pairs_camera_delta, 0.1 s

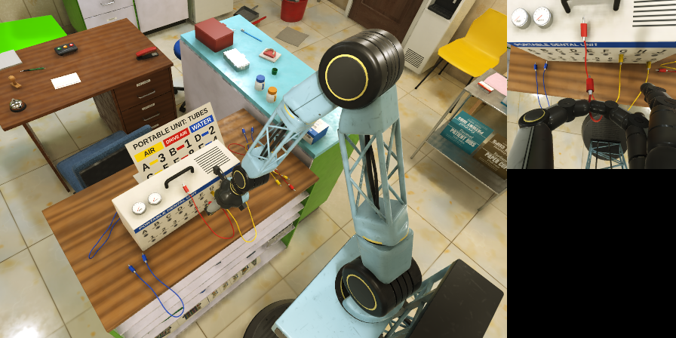R -122 131 1175, -41 41 81, 71 -41 57, 0, tips 0 -14 158, 30 93 177, 0 5 161, -30 94 176. Base. Camera 1303, 9 -59 -80

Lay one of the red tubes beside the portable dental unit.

position x=+1 y=+17 z=+36 rotation rx=+4.8 ry=+2.4 rz=-0.5 thumb thumb_x=+0 thumb_y=+15 thumb_z=-10 index index_x=+0 index_y=+1 index_z=+0 middle middle_x=+0 middle_y=-25 middle_z=-20 ring ring_x=+0 ring_y=+1 ring_z=+0 | base forward=+0 left=+0 turn_left=+0.0
